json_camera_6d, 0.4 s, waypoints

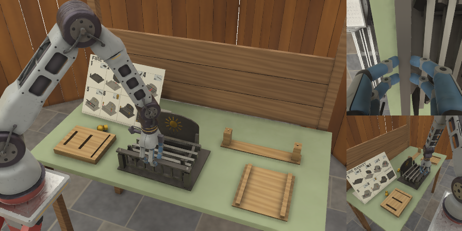R -81 170 1386, 3 80 61, 39 -57 72, 15, tips 19 -15 145, 18 16 146, -18 16 146, -18 -15 146. Base. Camera 1057, -4 -80 -59
{"arm": {"position": [-0.081, 0.170, 1.386], "rotation": [-0.918, -0.214, 0.333, 0.394, -0.567, 0.723], "gripper": 0.015, "thumb": [0.019, -0.015, 0.145], "index": [0.018, 0.016, 0.146], "middle": [-0.018, 0.016, 0.146], "ring": [-0.018, -0.015, 0.146]}, "base": [0.000, 0.000, 0.000]}

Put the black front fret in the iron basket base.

{"arm": {"position": [-0.081, 0.177, 1.391], "rotation": [-0.918, -0.213, 0.333, 0.394, -0.568, 0.723], "gripper": 0.000, "thumb": [0.018, 0.014, 0.129], "index": [0.018, -0.029, 0.115], "middle": [-0.018, -0.025, 0.117], "ring": [-0.018, 0.026, 0.118]}, "base": [0.000, 0.000, 0.000]}
